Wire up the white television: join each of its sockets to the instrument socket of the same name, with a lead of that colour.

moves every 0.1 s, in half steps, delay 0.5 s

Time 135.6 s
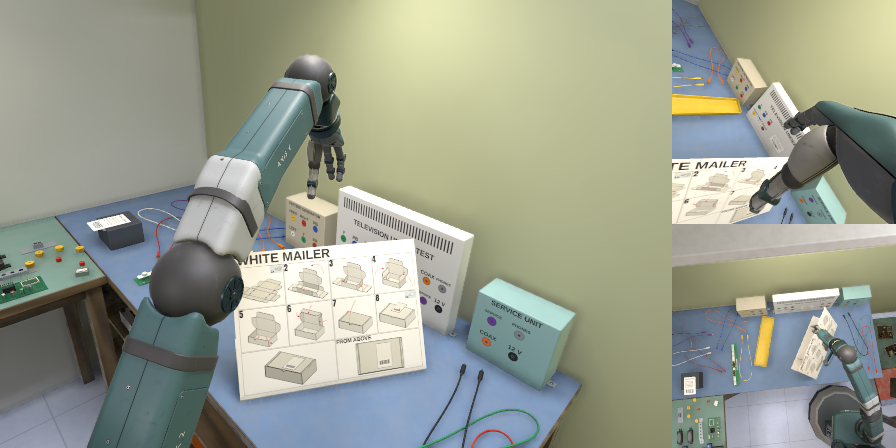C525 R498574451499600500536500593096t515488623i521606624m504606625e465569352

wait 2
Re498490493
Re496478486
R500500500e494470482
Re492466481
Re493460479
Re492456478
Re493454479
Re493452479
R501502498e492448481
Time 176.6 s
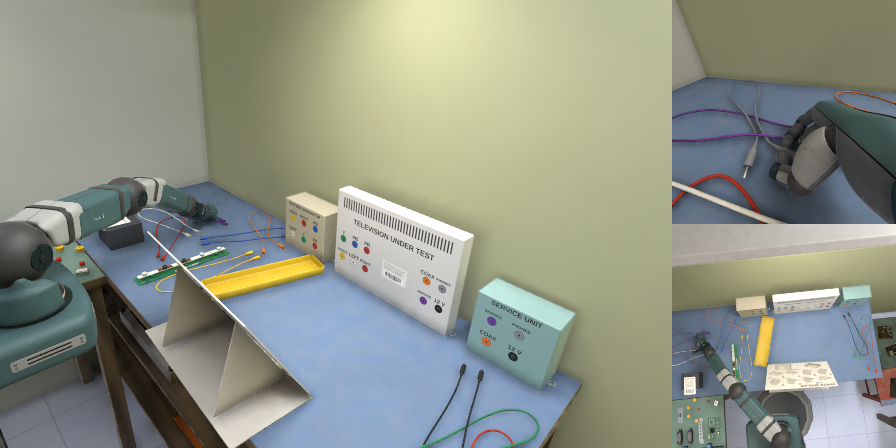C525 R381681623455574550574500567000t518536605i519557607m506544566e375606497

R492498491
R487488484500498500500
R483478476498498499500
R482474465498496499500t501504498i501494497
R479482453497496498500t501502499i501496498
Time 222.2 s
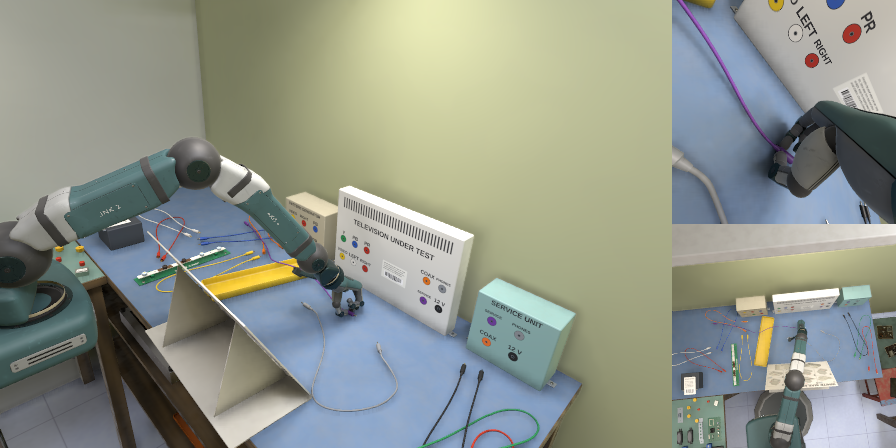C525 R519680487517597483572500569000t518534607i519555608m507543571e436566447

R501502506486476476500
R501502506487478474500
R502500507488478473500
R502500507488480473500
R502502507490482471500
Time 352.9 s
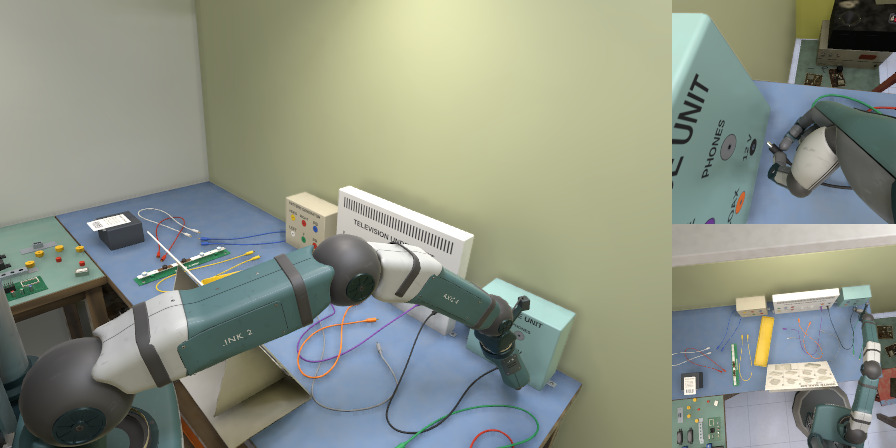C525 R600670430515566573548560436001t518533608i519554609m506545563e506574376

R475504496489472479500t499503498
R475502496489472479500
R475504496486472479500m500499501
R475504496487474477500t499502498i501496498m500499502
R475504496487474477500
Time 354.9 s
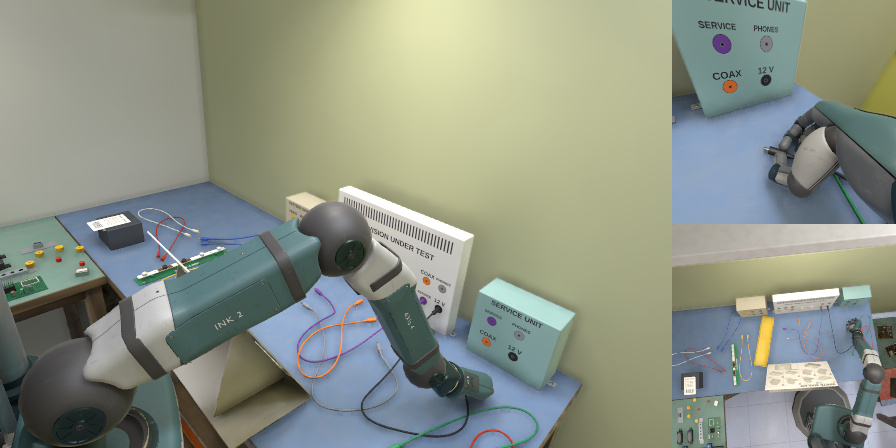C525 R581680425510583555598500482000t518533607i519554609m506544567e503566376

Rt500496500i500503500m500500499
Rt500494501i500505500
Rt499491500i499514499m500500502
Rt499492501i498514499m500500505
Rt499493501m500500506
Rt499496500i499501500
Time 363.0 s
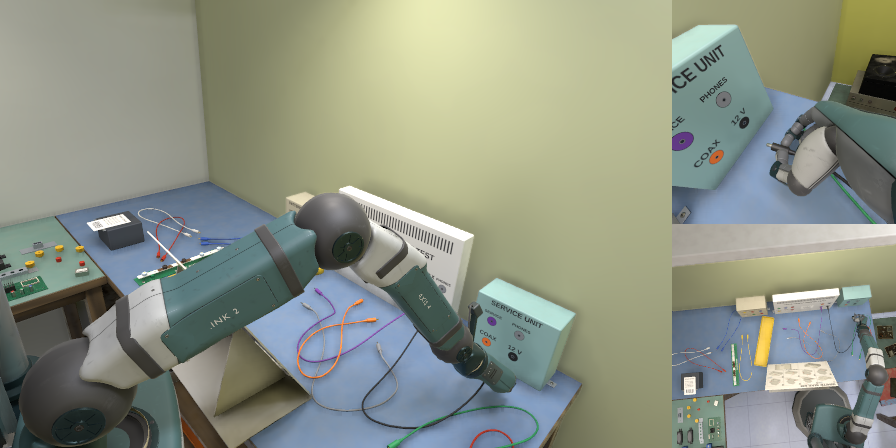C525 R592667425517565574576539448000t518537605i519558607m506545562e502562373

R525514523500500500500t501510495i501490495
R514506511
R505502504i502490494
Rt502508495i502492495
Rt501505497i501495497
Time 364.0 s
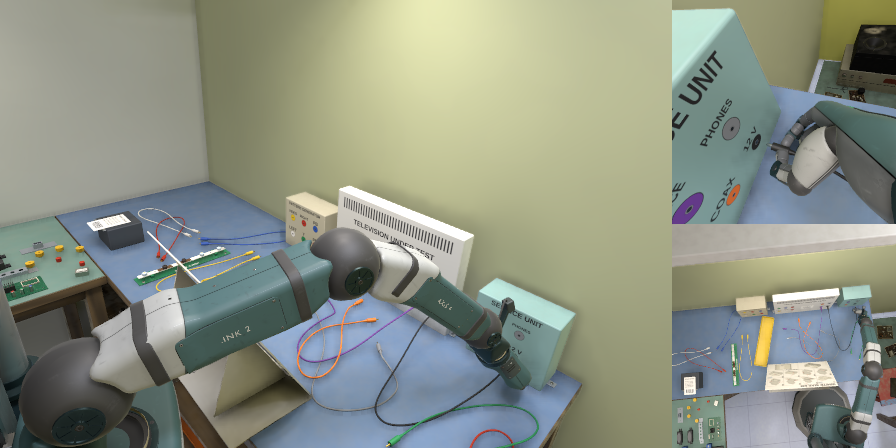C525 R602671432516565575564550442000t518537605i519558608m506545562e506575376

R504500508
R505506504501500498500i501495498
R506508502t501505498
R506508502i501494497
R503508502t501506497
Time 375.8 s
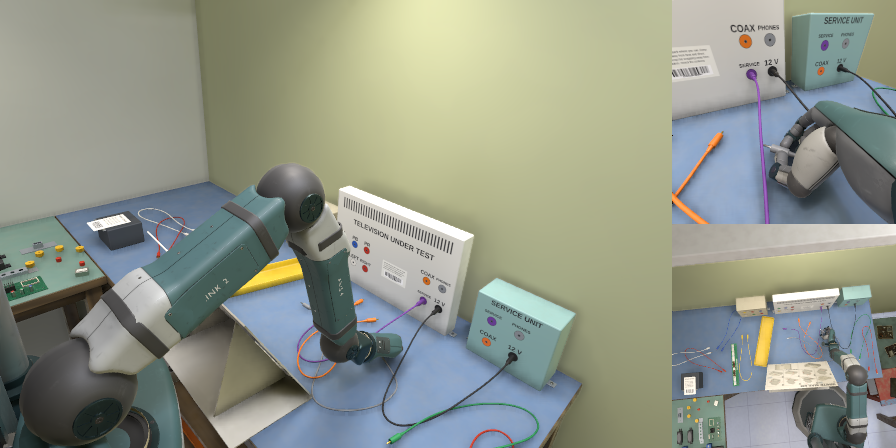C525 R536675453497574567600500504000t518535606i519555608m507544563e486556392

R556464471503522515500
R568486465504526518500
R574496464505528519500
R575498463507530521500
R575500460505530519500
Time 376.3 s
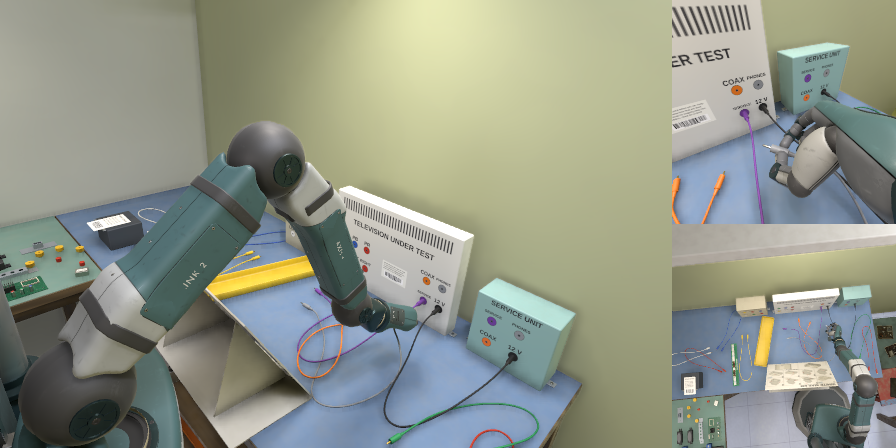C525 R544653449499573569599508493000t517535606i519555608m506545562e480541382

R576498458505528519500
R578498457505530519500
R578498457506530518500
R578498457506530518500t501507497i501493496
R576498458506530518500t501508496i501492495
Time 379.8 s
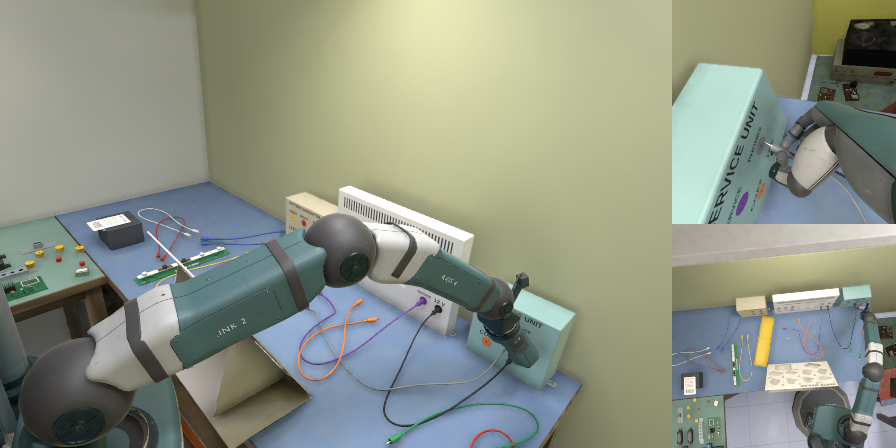C525 R604657434518563575557556440000t518535606i519555608m507545562e505570376

R505488504492498514500
R505492504495498509500
R503496505
hold
hold
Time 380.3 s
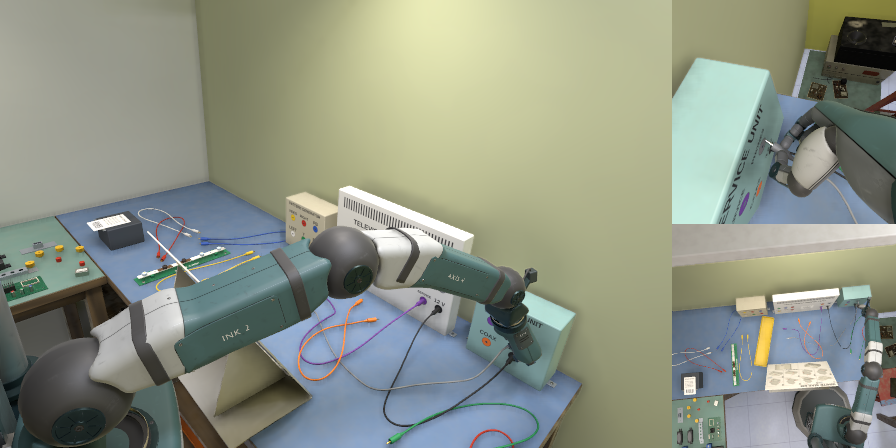C525 R604656434508570571550558436000t518536606i519555608m507545562e507577377

hold
hold
hold
hold
R500498500
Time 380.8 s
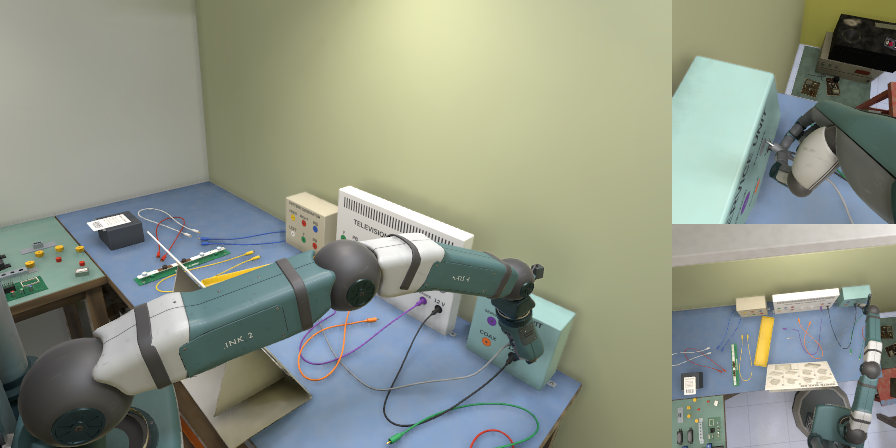C525 R604655434505572569548559435000t518536606i519555608m507545562e507580377

R494498495498496499500
R489500491497492498500
R489502489495486496500t501507496i501492496
R492502491492478494500t501504498i501495498
R495502493491472493500i501495497
R498502496491474493500
R498502496493478492500
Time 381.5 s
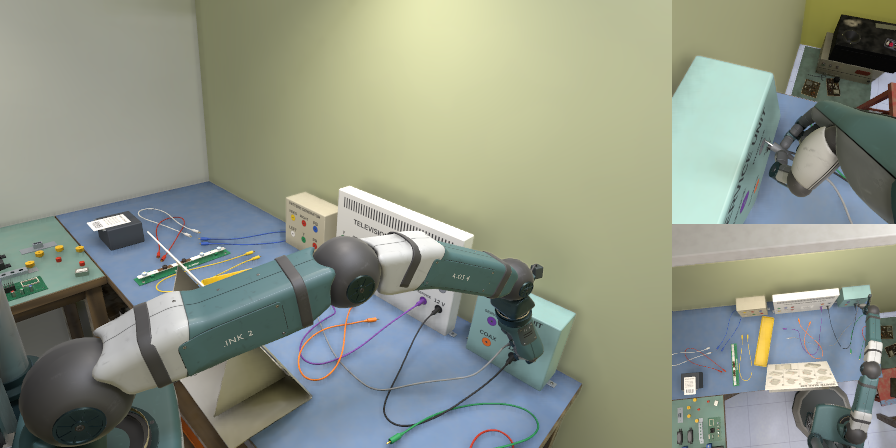C525 R603655433504572569550558436000t518536606i519555608m507545562e507577377

R500502497497486495500
R498500499498496499500
hold
hold
R503496502501502498500
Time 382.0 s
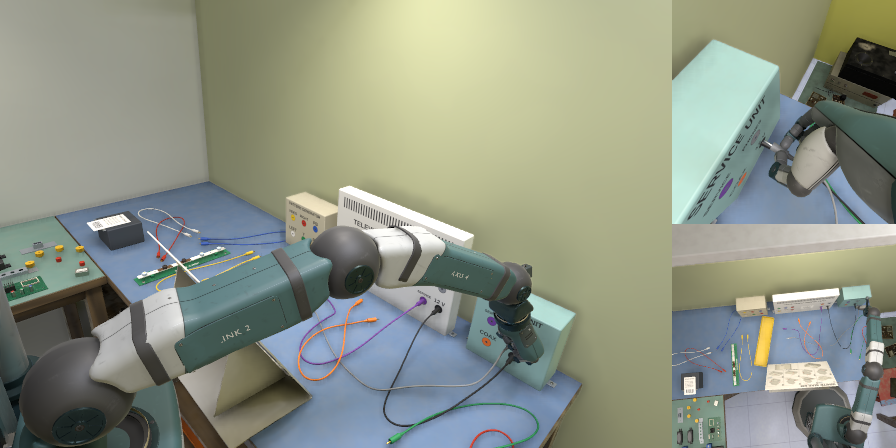C525 R601656431495577563566550444000t518535606i519555608m507545562e506574376

R506492505502502497500
R507492508504502495500
R507492508504502495500
R506500505
R505506504
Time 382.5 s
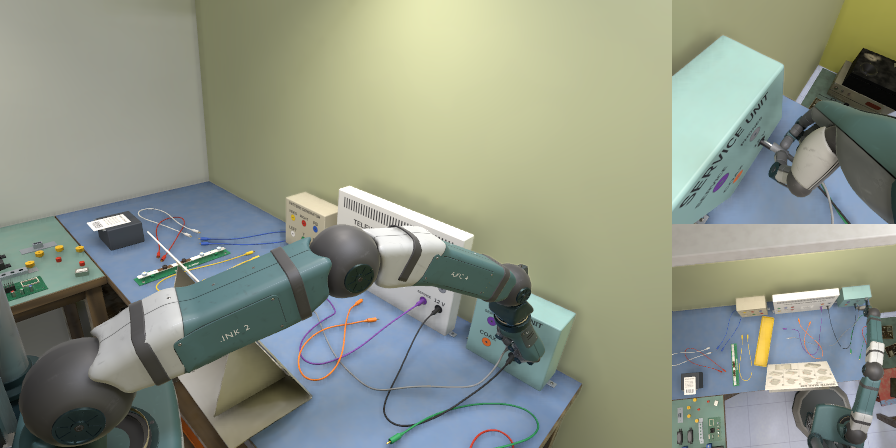C525 R601656431494578562569549446000t518535606i519555608m507545562e506574376

R503510502
R503506502
R503506502
R503508502
R503506502
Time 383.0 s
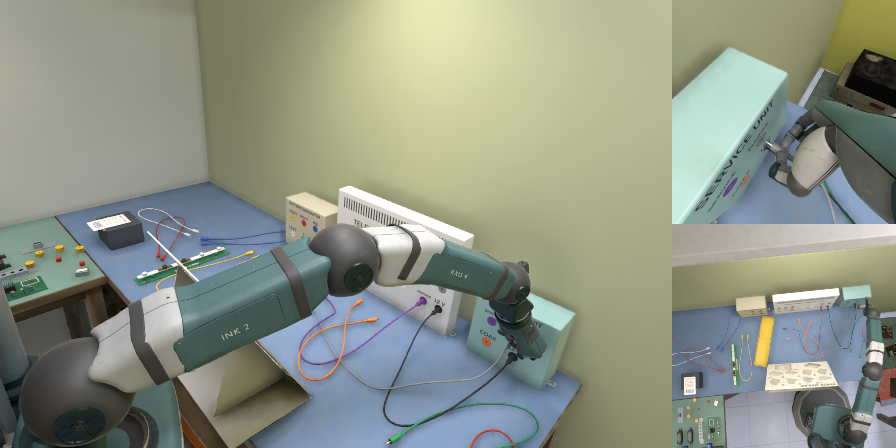C525 R603655433497577564569548446000t518535606i519555608m507545562e506575376

R503504502
R503500502t501506497
R503498502500500503500t501507497i501494497
R505492504498500506500t501508496i501493496
R505490504498500506500t502509496i502492495
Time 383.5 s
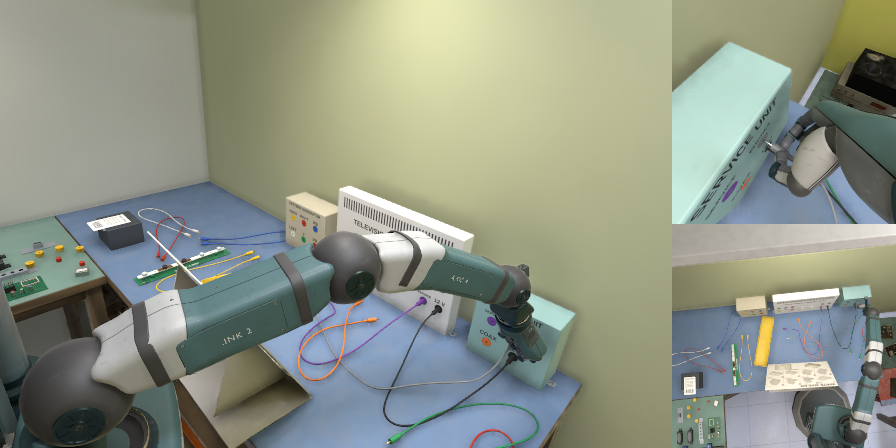C525 R604657433497577564569548446000t518535606i519555608m507545562e507577377

R503488505499500504500t502510495i502490494
R503490505499500504500t502511494
R502496504t502511494
Rt502507497i502493496
Rt502509496i502492495
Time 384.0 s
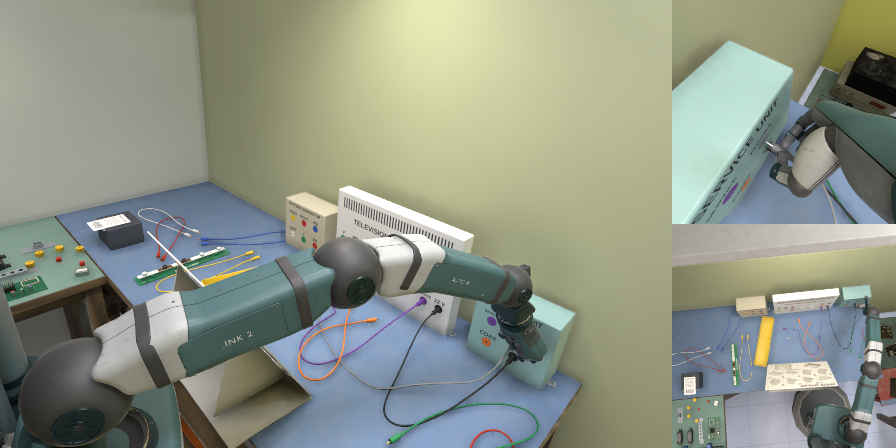C525 R604656433495577563568549445000t517535606i519555608m507545562e508580377

Rt502510495i502490494
Ri501489493
Ri500488492
hold
Rt502510495
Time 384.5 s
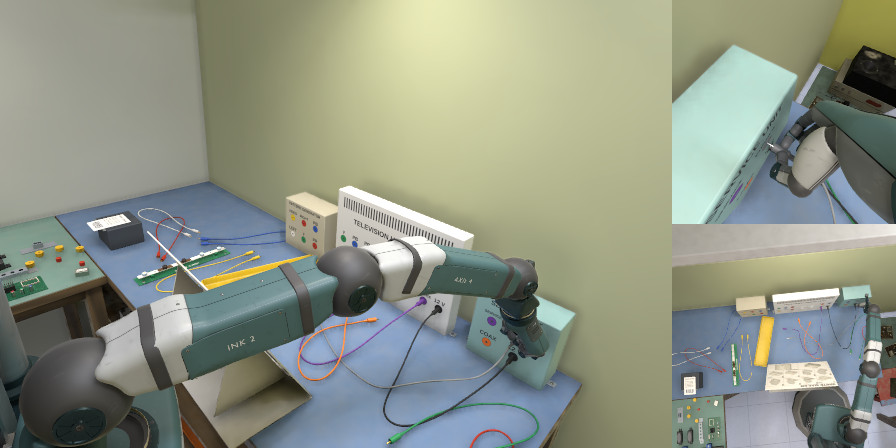C525 R605655434493578563567550445000t518536606i519555608m507545562e508583377

hold
R502496501t503515491i502484488
R503496505t503511494i501487491
R505496507500498500500t503513493i502486490
R505498509t503514492i503485489
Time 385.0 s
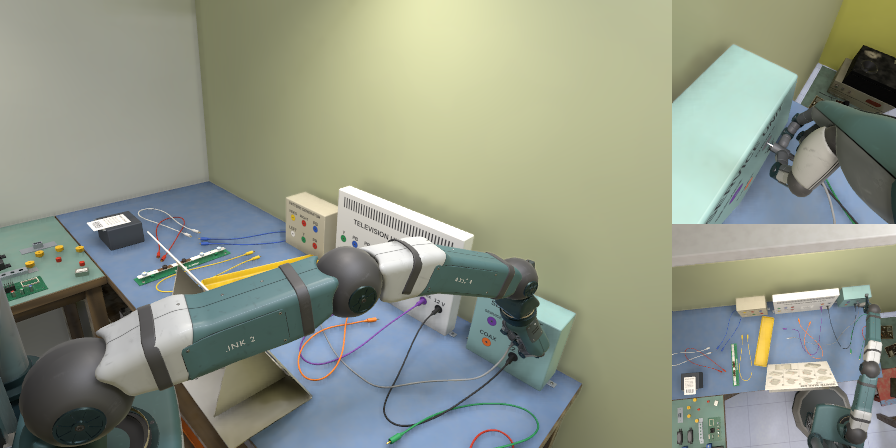C525 R605655434493578563566550445000t517536606i520555609m507545562e508583377

R507498511t503516491i503483488
R507498511i504484488
R507498511t504516491
hold
hold
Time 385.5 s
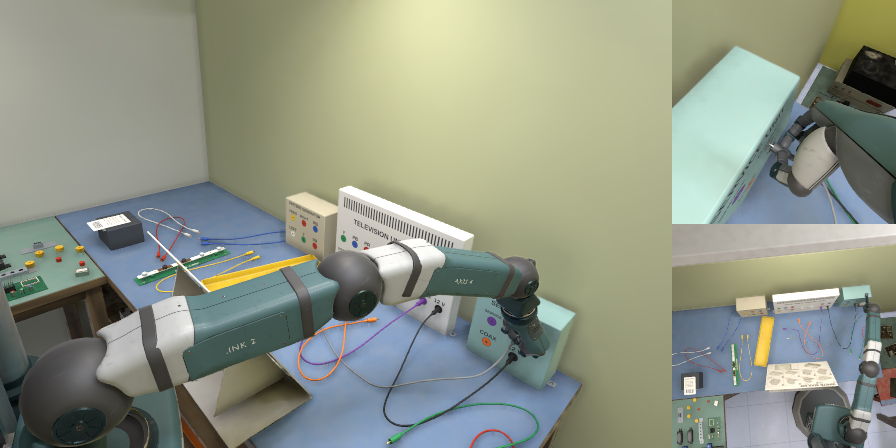C525 R605655435493578562567550445000t517536606i519555609m507545562e509587378

hold
hold
hold
R500498503t503508496i502491495
R500500500t501500500i500499500
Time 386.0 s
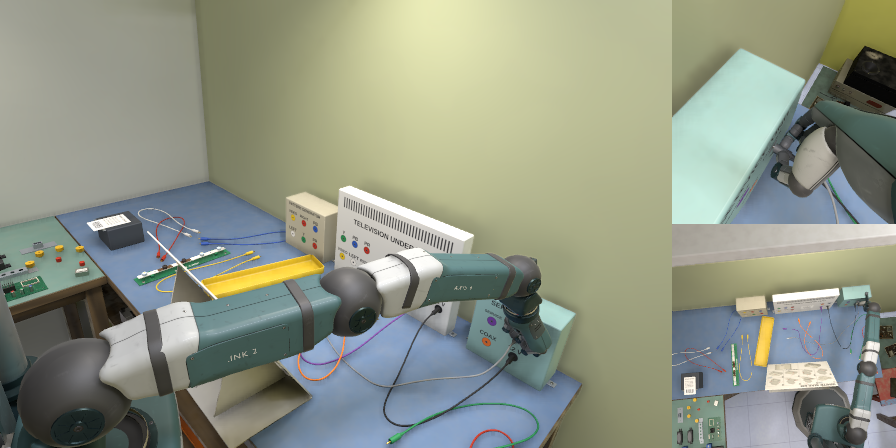C525 R606655436493578563567550445000t516536606i519555608m507545562e509592378

R498500499t500498500i500502500
R498500499500500500500t499496501i499504500
R495502496503508502500t500493501i499508499m500499503
R487506490506518505500i499507499m500499507
R483504486508522503500t501499500m500498507
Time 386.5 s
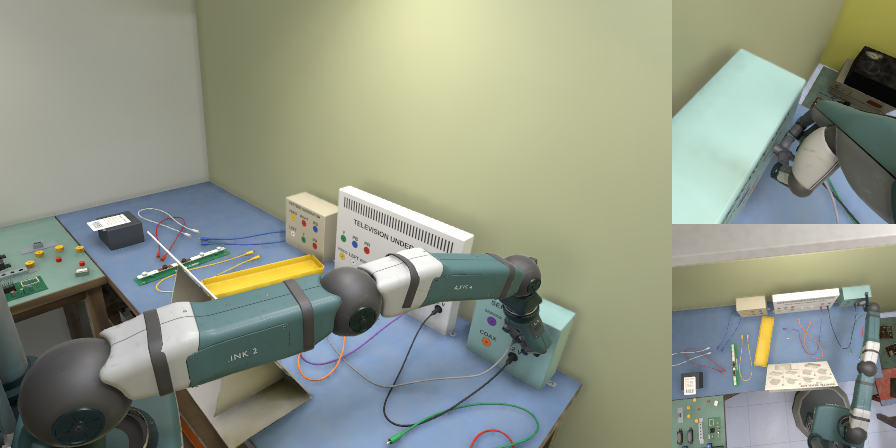C525 R606654436493578563567550445000t517536606i519555608m507545562e509590378

R486504486508520503500i500501500m500500506
R492502491505514504500m500500505
Ri500499500
Rm500500503
hold
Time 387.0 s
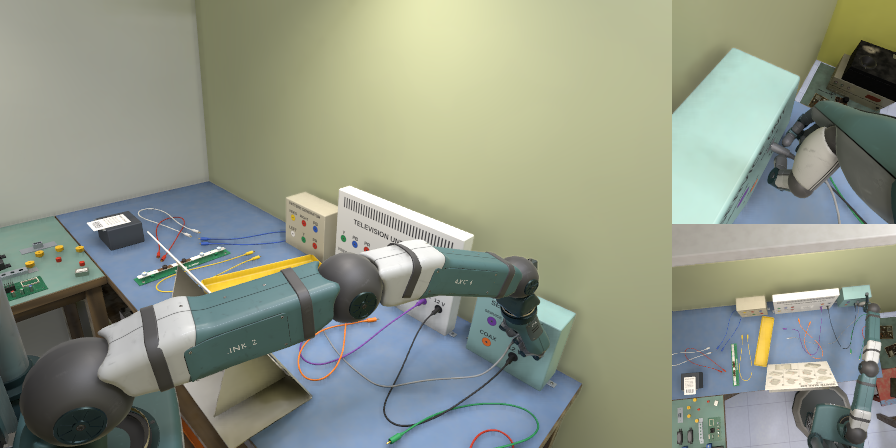C525 R605655435497576565561553441010t516529607i518563608m507543567e508581378

hold
R498502499
R497502500
hold
hold
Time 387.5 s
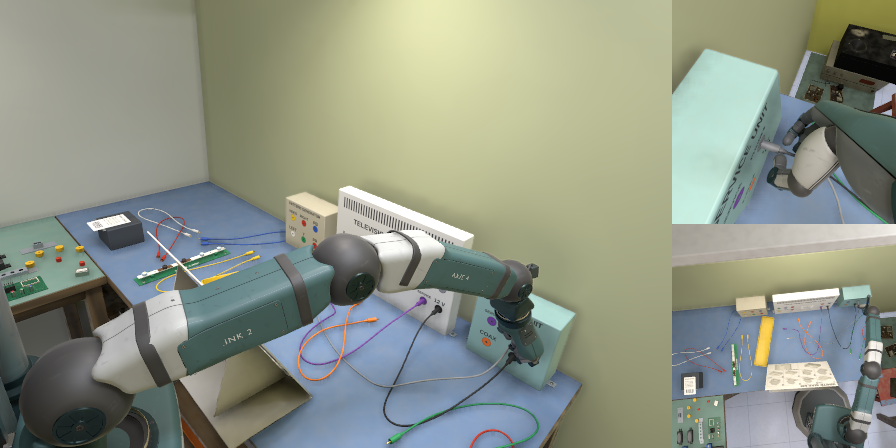C525 R603655433502574568555556438008t517531607i518563608m507543574e507578377

hold
Rt501504500i501495500
hold
Rt500504500i500495500
Ri500495500
Rt500502500i501495500
Rt500497500i501495500
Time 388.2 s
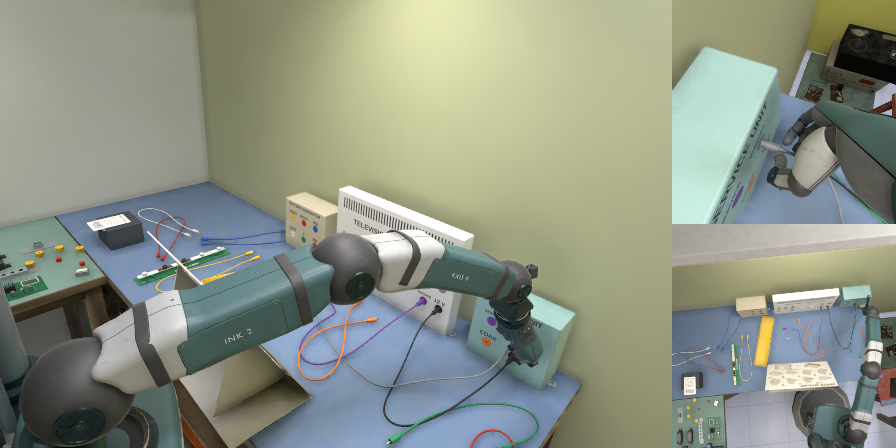C525 R603656433502574568555556438007t517531607i518562608m507543574e507577377

Ri500495500
Rt500503498i500497498m500500499
Rt501510495i501494495m500500497
Rt501510495i501494495
Rt501510495i502492495m500500497
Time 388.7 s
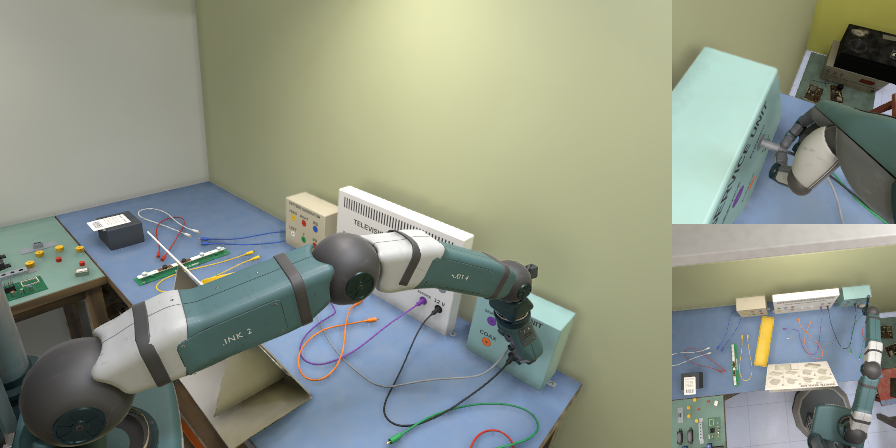C525 R603656433502574568555556438000t518535607i519554608m507543574e507577377

Rt501510495m500500497
Rm500500497
Rm500500497
R502500501m500500497
R502498501
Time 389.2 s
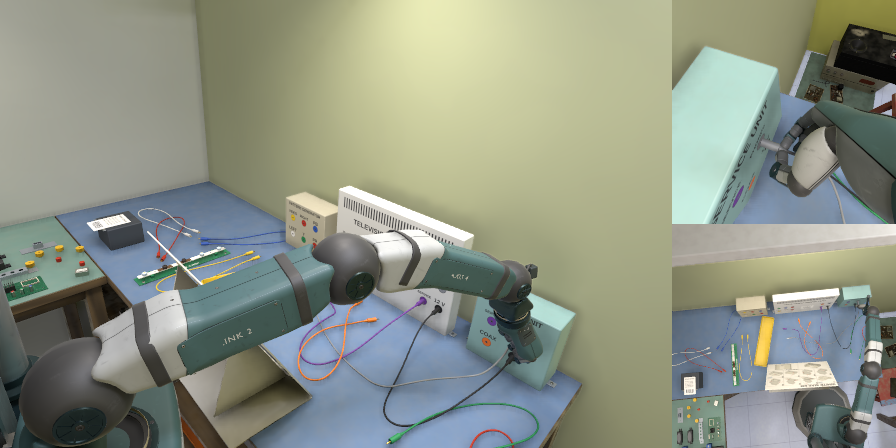C525 R603656433501574568555556438000t518536605i519552607m507543571e507577377

Rt502511495i502491495m500500497
R502496501t502512494i502489494m500500497
Rt502514492i503488492
R503496505500498500500t502516491i503486491m500501498
R505494507t503517490i504484490
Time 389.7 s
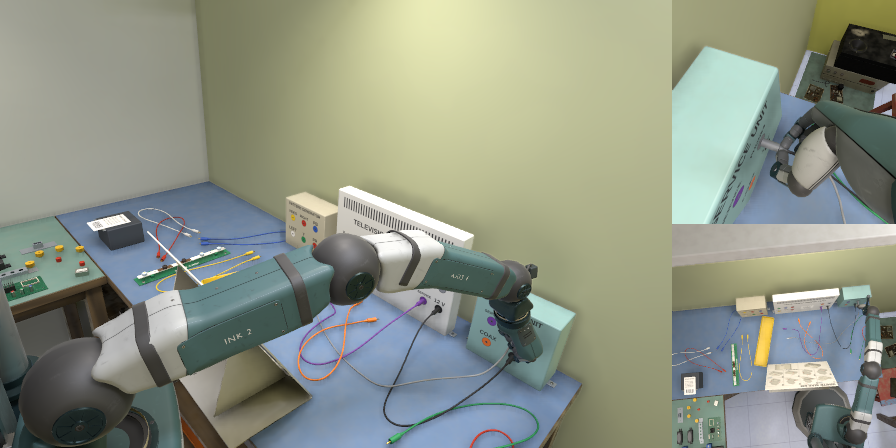C525 R603656434501574568555556438000t517537605i519552607m507543567e507578377

R508494509m500501499
R510494510
R512494514
R513492516
R515492517
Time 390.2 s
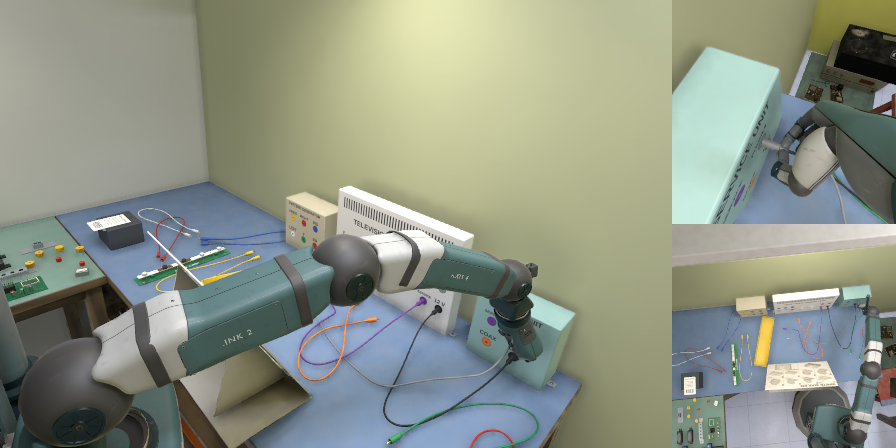C525 R603655434501574567555556438000t516538605i519552607m507544563e507579377

hold
R513492516
hold
hold
R507494508t504514493i503486491m500500501
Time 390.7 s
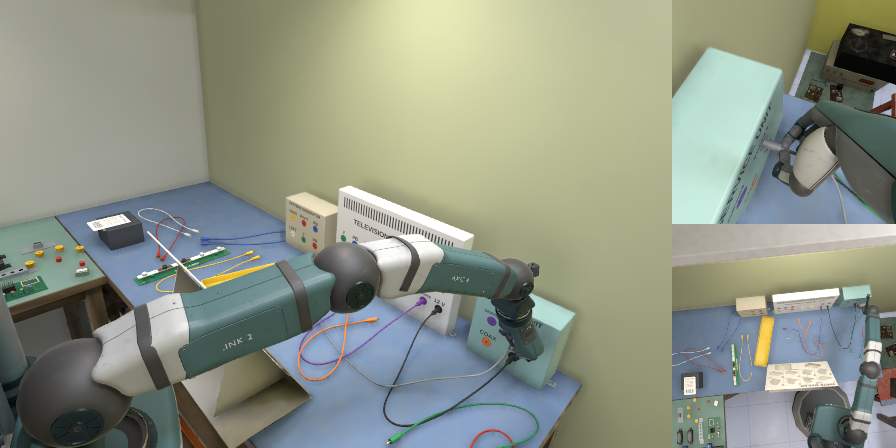C525 R604655434501574567554556438000t515538605i519552607m507545563e508582378

R500496500500498497500t504504499i501497496m500499505
R498498499t503494501i499509500m500499506
R498496499t502490502i498513500m499499509
R498492493t501490502i498513501
R494490485500500500500t500493501i499507500m500500505
R493486479500502500500t500498500i500502500
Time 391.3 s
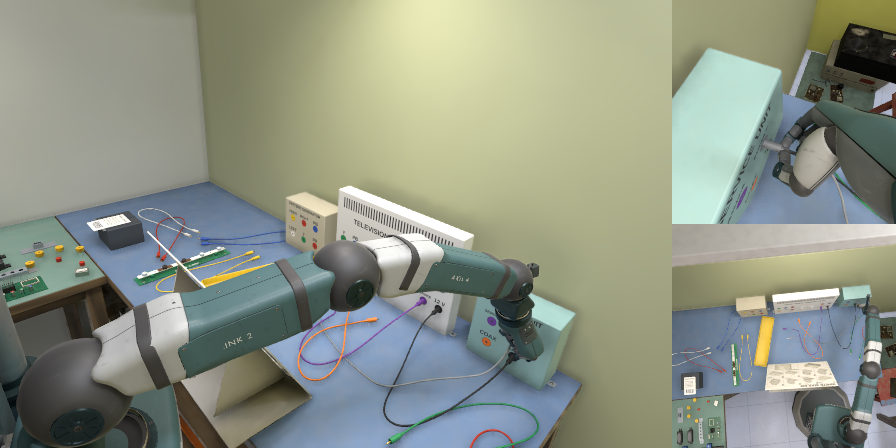C525 R604655434502573568555556438000t516538605i519553607m507544564e507579377

R493484477
R492486481500502500500
R494490485
R497494490
hold
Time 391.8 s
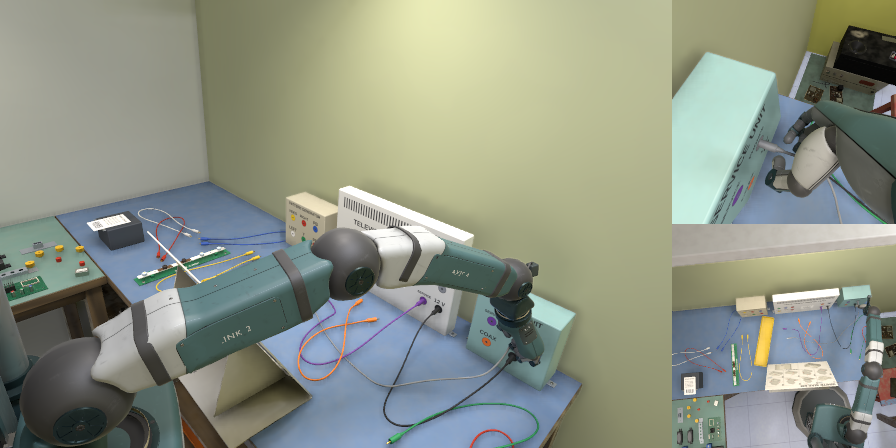C525 R603653431502574568555556438013t518527607i517567607m506543574e506573376

hold
R500498500
hold
hold
R493482487500502500500
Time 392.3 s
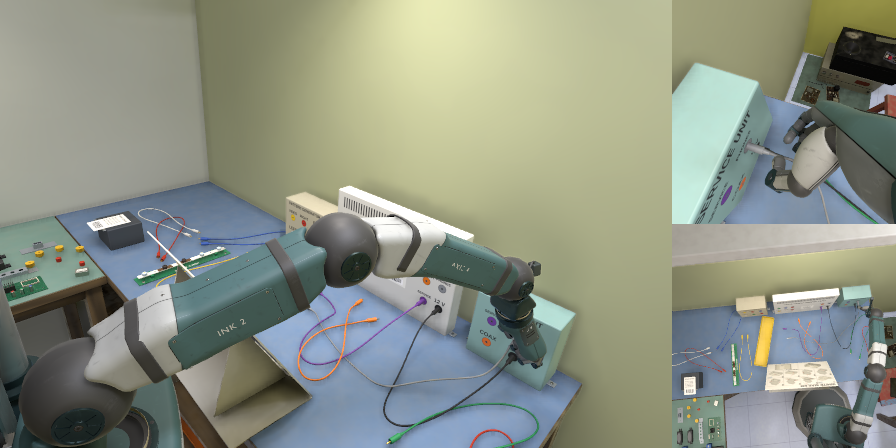C525 R601651428503574568554556437012t518528607i518567607m507543574e505569374

R484462475
R474454475498498499500
R471460485497492498500
R472478503494480495500
R472496516492472491500
R474508523490468490500
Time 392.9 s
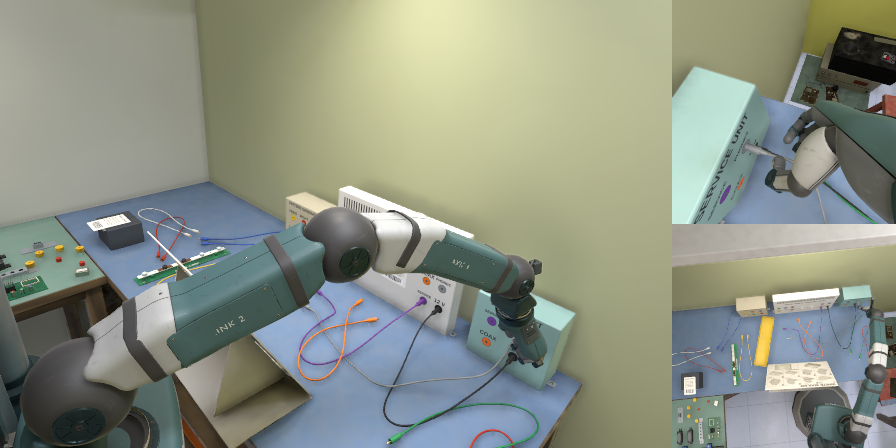C525 R600647425504574568554556437012t518528607i518567607m507543574e503563373

R475512526490466490500
R473512527491466488500
R472510526491466488500
R473510527490466487500
R473512527490466487500
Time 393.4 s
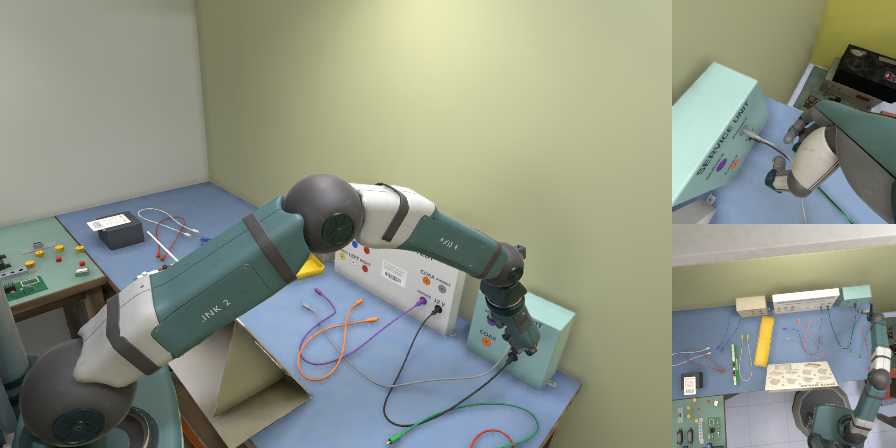C525 R592642426496577563569548446012t518528607i518567607m507543574e498554372

R473512527490468487500
R473510527490468487500
R473510527490468487500
R473510527490468487500
R473512527490468487500
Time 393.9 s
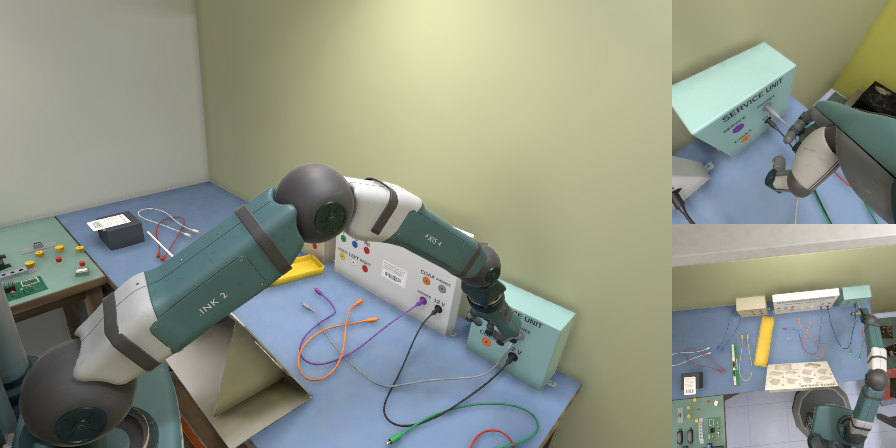C525 R584646433486584552588535468012t518528607i518567607m507543574e496552375

R475510526488468486500
R472512526488466486500
R473510527488468486500
R473510527490468487500
R473510527488468486500
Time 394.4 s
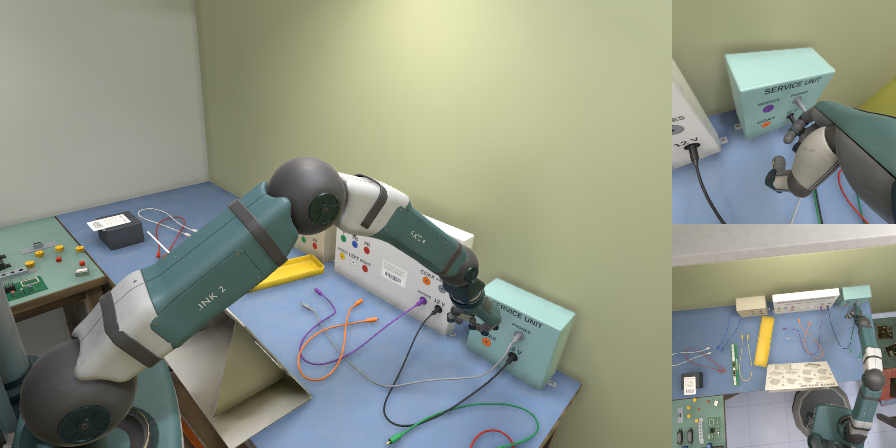C525 R577649439483590539598521494012t518528607i518567607m507543574e493551378

R473510527490468484500
R473510527490468484500
R472512526490470484500
R473512527490470484500
R473510527490470484500
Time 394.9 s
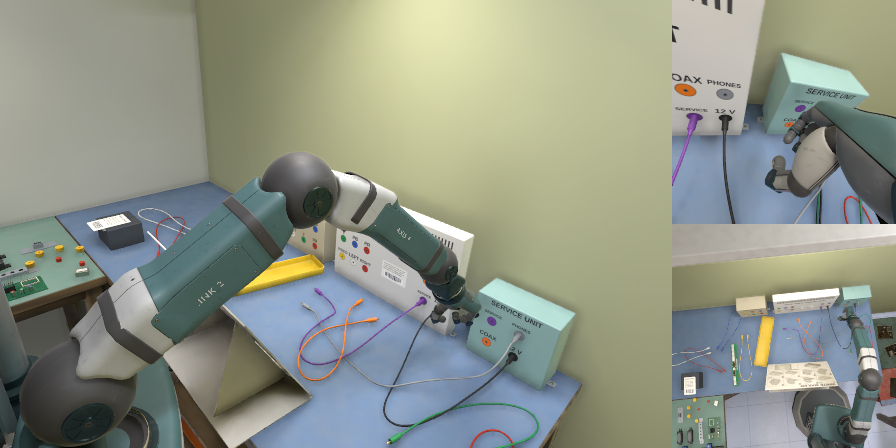C525 R570652446486596524597509523012t518528607i518567607m507543574e490551381

R473510527490470484500
R472510526488470483500
R472510526489468481500
R472510529489470481500
R473510527491470483500
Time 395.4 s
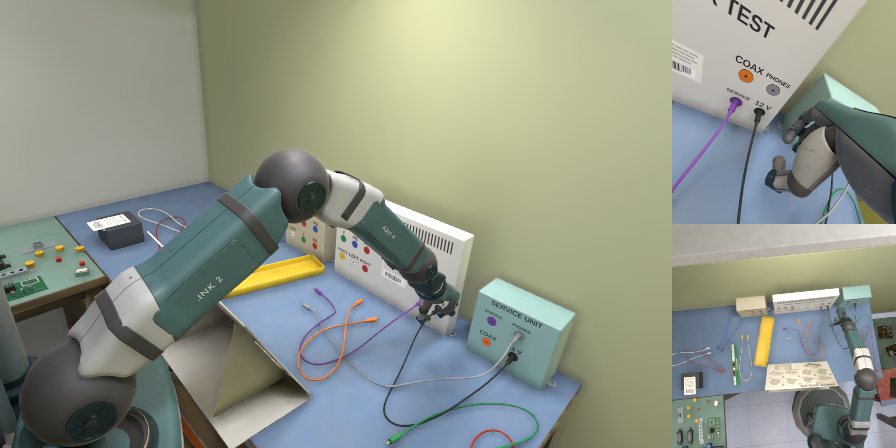C525 R563655453496599511586498550012t518528607i518567607m507543574e488551385

R472512526489470481500
R472512526489470481500
R472510529489470481500
R472510529489470481500
R472512526491472480500
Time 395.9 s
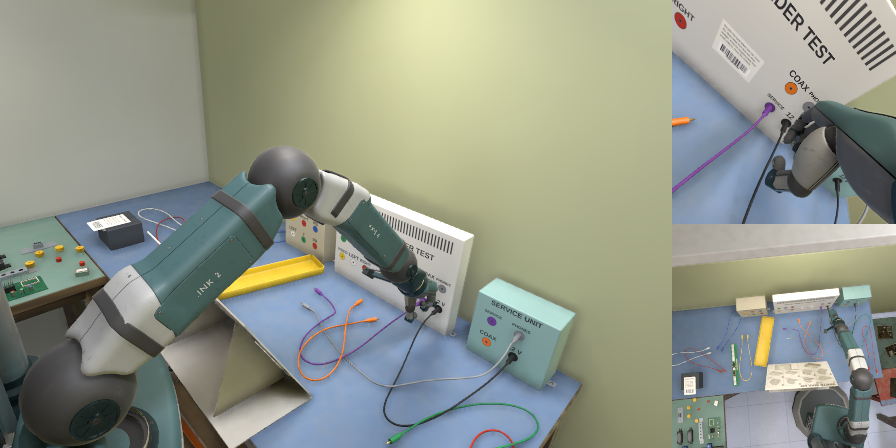C525 R557658459511599501567491574012t518528607i518567607m507543574e485551389

R472516526491472480500
R472520526491472480500
R471524528491472480500
R472524526489472479500
R472524526489472479500
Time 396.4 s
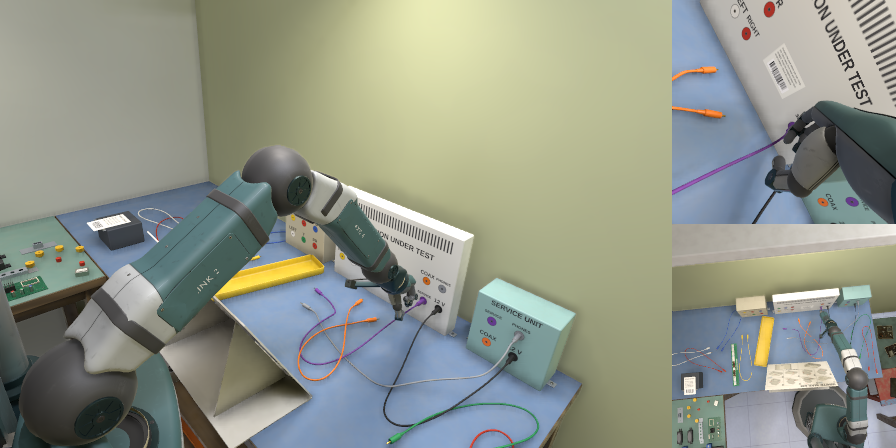C525 R550661467530595497541490590012t518528607i518567607m507543574e482553393

R472524526492472478500
R471524528492472478500
R473522525491476480500
R478518521494480482500
R487508513497488490500
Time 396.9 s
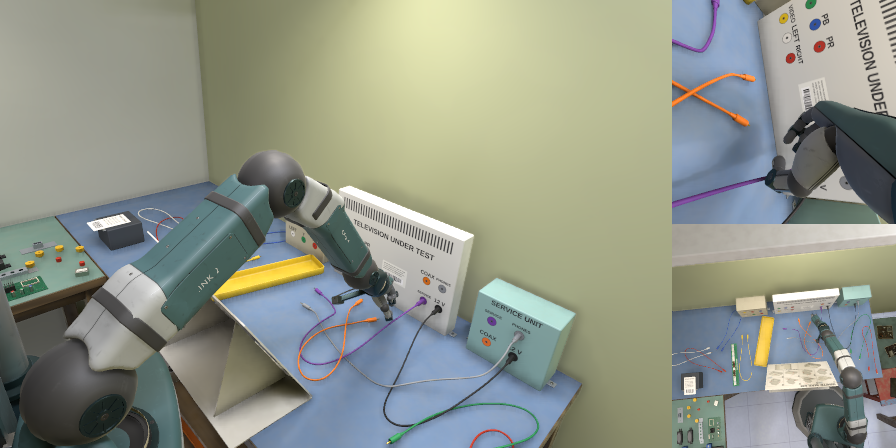C525 R543667474549587499514494599012t518528607i518567607m507543574e479557398

hold
R500500500500500500500
hold
R497502500
R487512500500498500500
